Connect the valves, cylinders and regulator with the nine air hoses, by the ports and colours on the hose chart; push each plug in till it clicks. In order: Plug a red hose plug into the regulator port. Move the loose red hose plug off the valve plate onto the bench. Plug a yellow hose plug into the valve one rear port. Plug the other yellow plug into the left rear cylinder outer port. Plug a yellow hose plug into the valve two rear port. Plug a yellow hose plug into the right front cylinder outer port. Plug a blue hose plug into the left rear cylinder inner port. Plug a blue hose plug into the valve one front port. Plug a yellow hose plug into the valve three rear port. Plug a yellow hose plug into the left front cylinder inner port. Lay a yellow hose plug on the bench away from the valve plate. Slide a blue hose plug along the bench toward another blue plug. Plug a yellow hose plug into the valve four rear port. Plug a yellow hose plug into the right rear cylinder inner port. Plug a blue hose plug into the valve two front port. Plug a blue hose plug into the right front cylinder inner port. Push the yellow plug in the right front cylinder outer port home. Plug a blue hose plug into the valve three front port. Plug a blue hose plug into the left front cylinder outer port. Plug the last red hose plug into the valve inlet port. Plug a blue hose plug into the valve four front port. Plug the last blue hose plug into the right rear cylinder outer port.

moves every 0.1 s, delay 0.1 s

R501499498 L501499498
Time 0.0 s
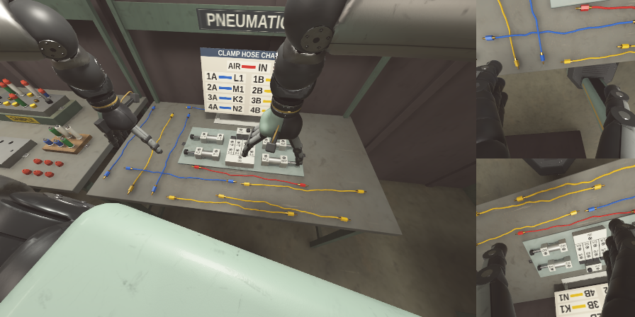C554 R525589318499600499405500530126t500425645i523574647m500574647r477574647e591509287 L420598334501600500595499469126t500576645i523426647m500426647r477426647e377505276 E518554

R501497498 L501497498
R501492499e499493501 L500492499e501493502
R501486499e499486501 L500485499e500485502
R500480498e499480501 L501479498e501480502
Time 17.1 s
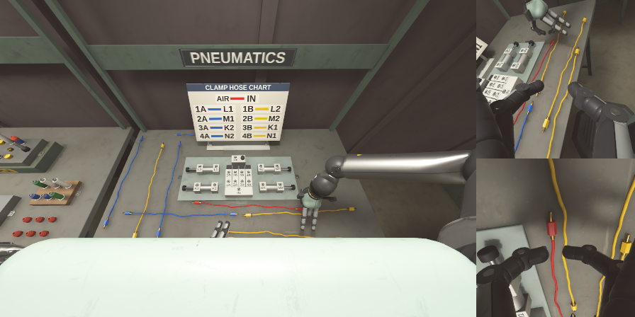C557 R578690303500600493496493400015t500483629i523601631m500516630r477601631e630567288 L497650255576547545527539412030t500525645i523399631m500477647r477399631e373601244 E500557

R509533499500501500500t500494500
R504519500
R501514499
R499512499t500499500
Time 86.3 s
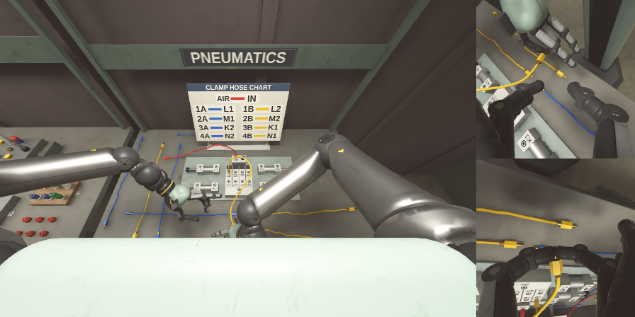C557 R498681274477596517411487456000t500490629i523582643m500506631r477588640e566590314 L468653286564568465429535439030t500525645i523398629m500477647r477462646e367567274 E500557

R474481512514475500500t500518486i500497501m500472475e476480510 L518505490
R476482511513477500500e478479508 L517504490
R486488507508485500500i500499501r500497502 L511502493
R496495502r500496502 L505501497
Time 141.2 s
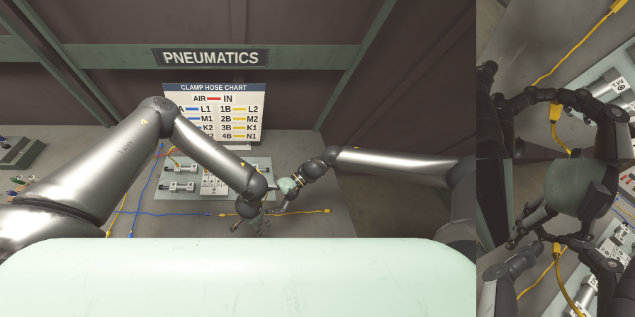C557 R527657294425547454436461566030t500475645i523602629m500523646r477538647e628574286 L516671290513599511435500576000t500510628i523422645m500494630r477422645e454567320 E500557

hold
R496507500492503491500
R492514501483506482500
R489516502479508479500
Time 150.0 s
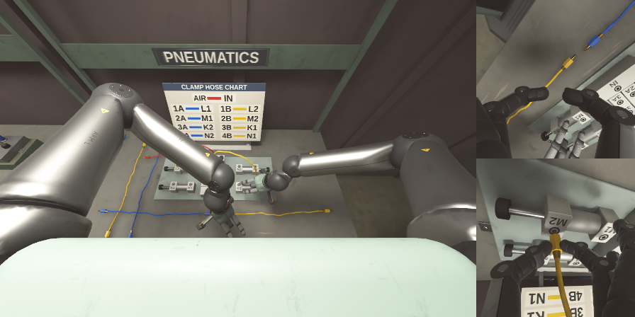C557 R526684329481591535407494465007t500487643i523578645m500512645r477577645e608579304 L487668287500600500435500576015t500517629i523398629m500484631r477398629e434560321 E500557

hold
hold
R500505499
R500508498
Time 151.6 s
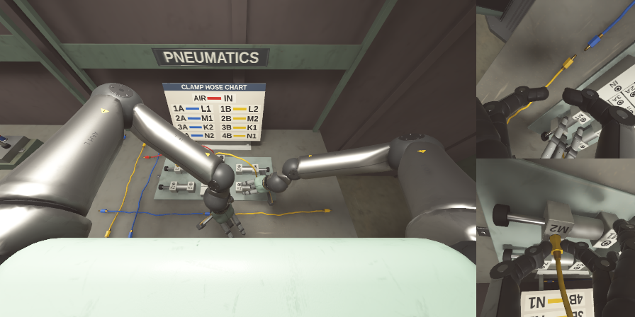C557 R526687329481591536407494465009t500487643i523578645m500514645r477577645e607580304 L487668287500600500435500576015t500517629i523398629m500484631r477398629e433560321 E500557

R500496498t500499500m500499500
R500489497t500499500m500500499
R501483495t500497500m500502499
R502479491t500492501i500510495m500507500r500510495
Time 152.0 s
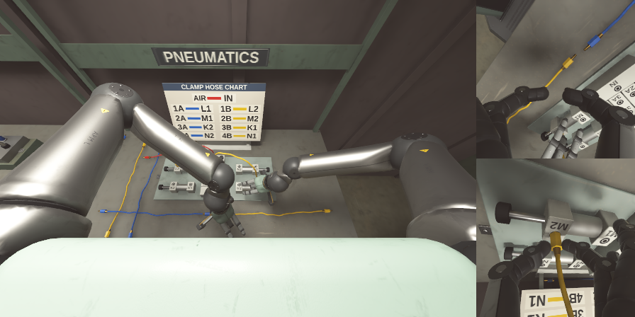C557 R526685328481592535407494465013t500485643i523578645m500516646r477577645e608579304 L487668287500600500435500576015t500517629i523398629m500484631r477398629e433560321 E500557

R504475486i500514492r500514492
R506472482t500494501i500514492r500514492
R507469479t500496501i500513491m500503501r500513492e510484497
R508466476i500510493r500510493e510481498
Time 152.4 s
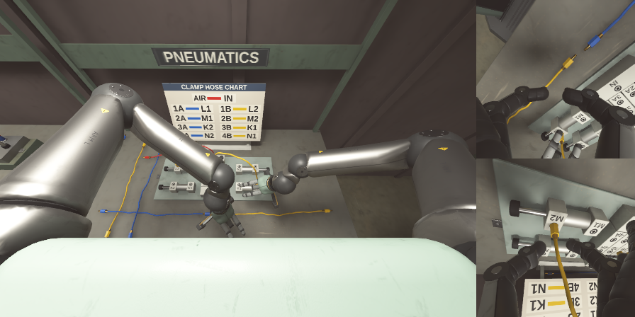C557 R528674322481592535407494465026t500478644i523591637m500522646r477591638e612575302 L487668287500600500435500576015t500517629i523398629m500484631r477398629e433560321 E500557

R508466475t500498501i500508494r500509493e508482499
R507468476i500506495
R505480485
R501493495
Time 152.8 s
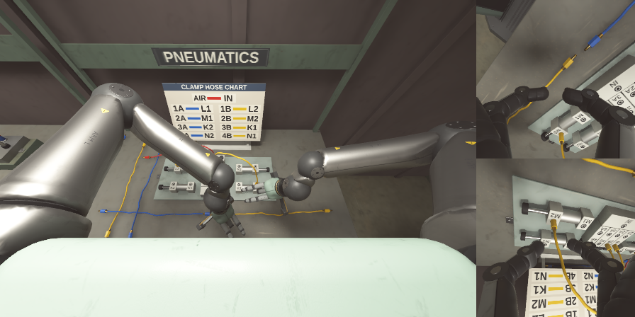C557 R532659313480591535407493465029t500476645i523601630m500523647r477601630e616567301 L487668287500600500435500576015t500517629i523398629m500484631r477398629e433560321 E500557

hold
hold
hold
hold
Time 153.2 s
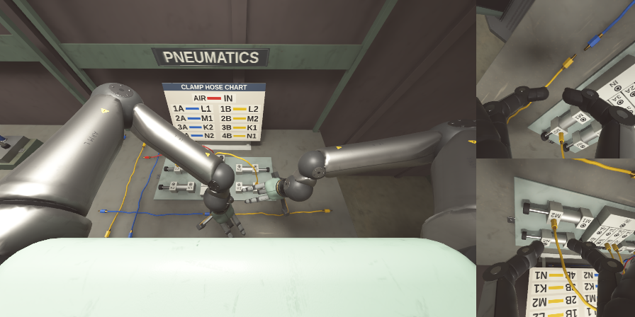C557 R532659313481592535407494465029t500476645i523602629m500523647r477602630e616566301 L487668287500600500435500576015t500517629i523398629m500484631r477398629e433560321 E500557

R499499498
hold
hold
hold
B500504500
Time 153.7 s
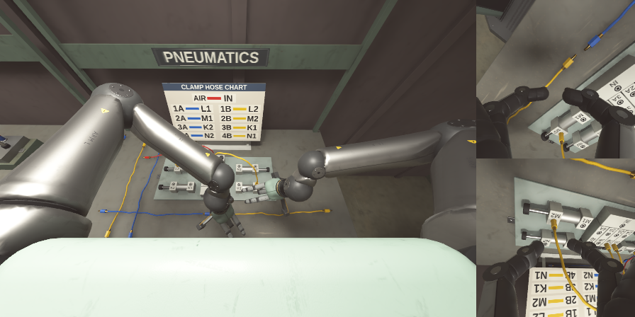C557 R532659313481592535407494465029t500476645i523602629m500523647r477602630e616566302 L487668287500600500435500576015t500517629i523398629m500484631r477398629e433560321 E500557

B499516500
R497499498 B498531500
B497544500
B497550500
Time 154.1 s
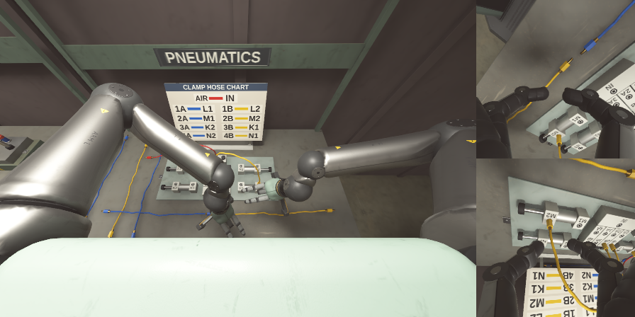C557 R530659312480591535407493465029t500476645i523602629m500523647r477602630e612566302 L485668287499600500435500576015t500517629i523398629m500484631r477398629e429560321 E500557

B496550500
B497540500
B498525500
hold
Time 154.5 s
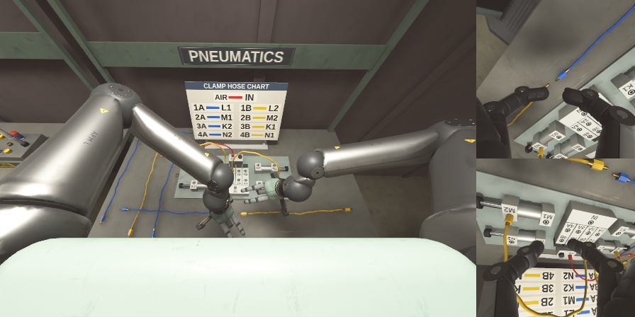C557 R533659312481592535407495465029t500476645i523602629m500523647r477602630e619566302 L488668287501600500435501576015t500517629i523398629m500484631r477398629e437560321 E500557

hold
hold
hold
hold
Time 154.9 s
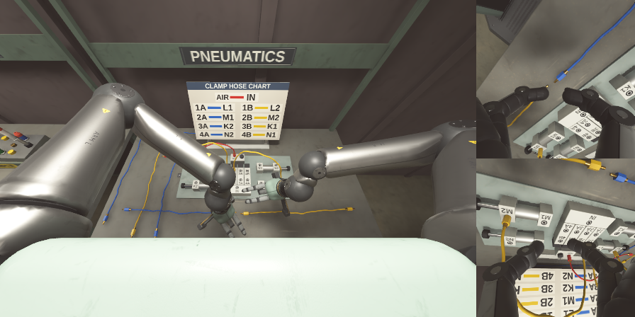C557 R532659312480592535407493465029t500476645i523602629m500523647r477602630e615566301 L487668287500600500435500576015t500517629i523398629m500484631r477398629e432560321 E500557

hold
hold
hold
hold
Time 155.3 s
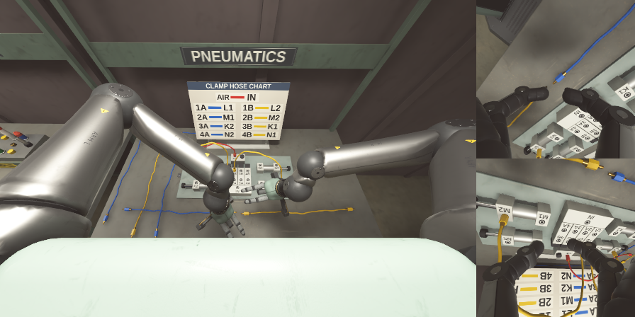C557 R532659312481592535407494465029t500476645i523602629m500523647r477602630e617566302 L487668287500600500435500576015t500517629i523398629m500484631r477398629e434560321 E500557

hold
R516497496491506507500 L501513505499513500500
R531494493483512515500 L502526511497526500500
R538492493480514517500 L504530512496530500500
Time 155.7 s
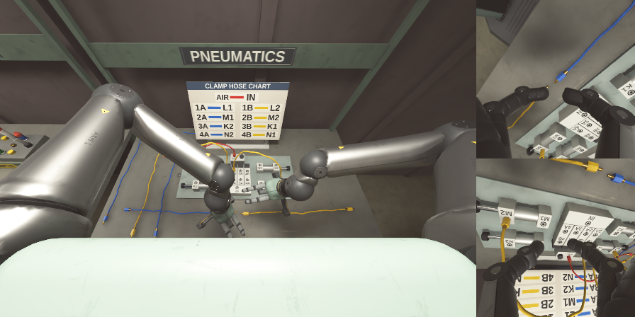C557 R535659312479593531406488469029t500476645i523602629m500523647r477602630e621565297 L487670288500600499441501581015t500517629i523398629m500484631r477398629e434561321 E500557

R539492492478514517500 L506529513497531499500
R538491493476515516500 L505531514497532499500e500518497
R537492494476515514500 L503529513497529499500e502519496
R536493494475513511500 L500517507498518499500
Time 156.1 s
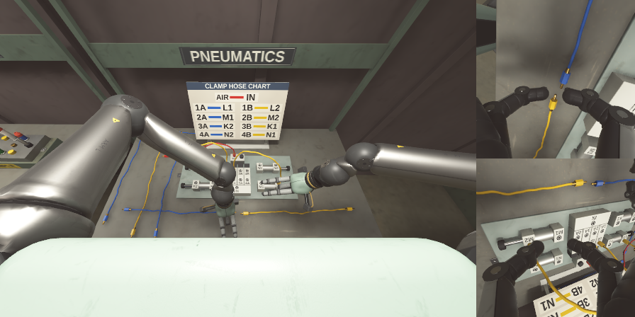C557 R550656309460591508408460499029t500476645i523602629m500523647r477602630e639559272 L489684295500600495484505599015t500517629i523398629m500484631r477398629e434568320 E500557

R537494493473513510500
R538493493472513509500 L499500500
R537493492472512507500
R537493493471511506500
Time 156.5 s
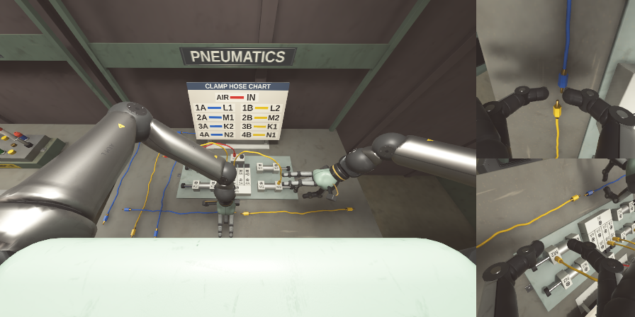C557 R567653306446582483418453533029t500476645i523602629m500523647r477602630e643556263 L490689296500600493500507600015t500517629i523398629m500484631r477398629e435571319 E500557

R533494494473509505500
R519496496483505503500
L499499499
R498499497499500499500
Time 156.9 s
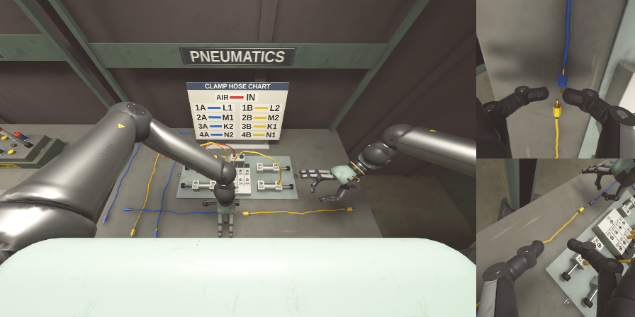C557 R580651303436568464428464559029t500476645i523602629m500523647r477602630e641557268 L490689296500600493500507600015t500517629i523398629m500484631r477398629e434571319 E500557

hold
hold
hold
hold
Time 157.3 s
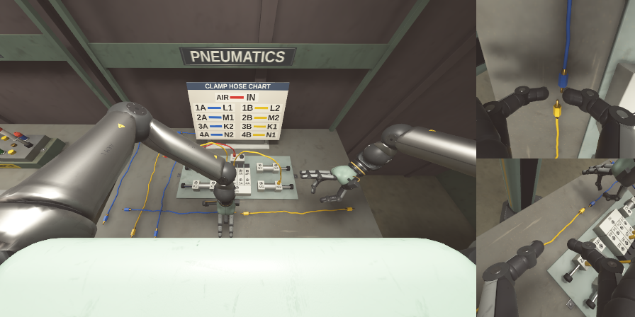C557 R581651303437568464428465560029t500476645i523602629m500523647r477602630e641557268 L490689296500600493500507600015t500517629i523398629m500484631r477398629e435571320 E500557

R499500500
R498499500
hold
hold
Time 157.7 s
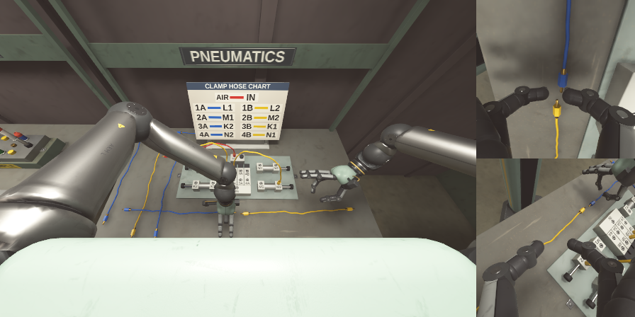C557 R580651303437568464428465560029t500476645i523602629m500523647r477602630e641557268 L490689296500600493500507600015t500517629i523398629m500484631r477398629e434571319 E500557

hold
L514517503
L527533506500499500500e522534491
Re499497504 L522530504e516533490
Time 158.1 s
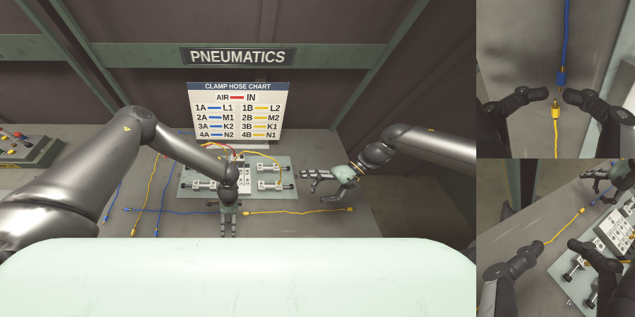C557 R580651304437569464428465560029t500476645i523602629m500523647r477602630e641557269 L494694298500600493500507600015t500517629i523398629m500484631r477398629e437573319 E500557

L509519501
R498499499 L502513500
L499512499
L499508498
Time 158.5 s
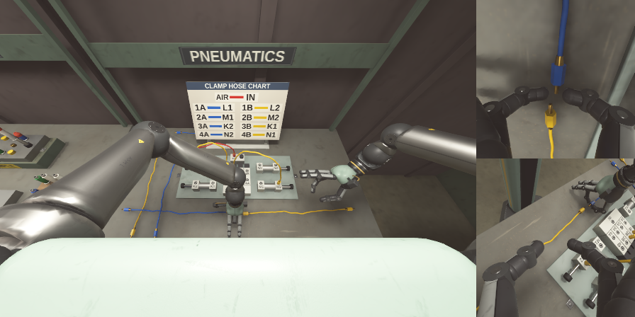C557 R580650303437568464428465560029t500476645i523602629m500523647r477602630e641556269 L498702299500600493499507600015t500517629i523398629m500484631r477398629e442583316 E500557

hold
hold
hold
Lt500498500m500502500
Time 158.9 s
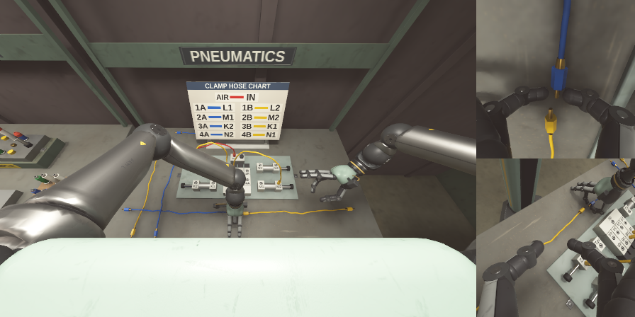C557 R580651304437568464428465560029t500476645i523602629m500523647r477602630e641556269 L498704299500600493499507600015t500517629i523398629m500484631r477398629e442584315 E500557

Lt500495500m500505500
Lm500505500
Lt500496500m500505500
Lt500496500m500505500
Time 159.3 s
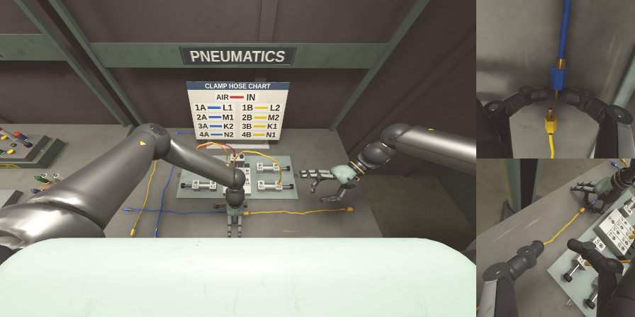C557 R580651303437568464428465560029t500476645i523602629m500523647r477602630e641556269 L498704299500600493499507600007t500514629i523398629m500489631r477398629e442584315 E500557

Lt500496500m500505500
Lt500496500m500505500
Lt500495496i500502502m500511493r500501501
Lt500488490i500506505m500521483r500503503
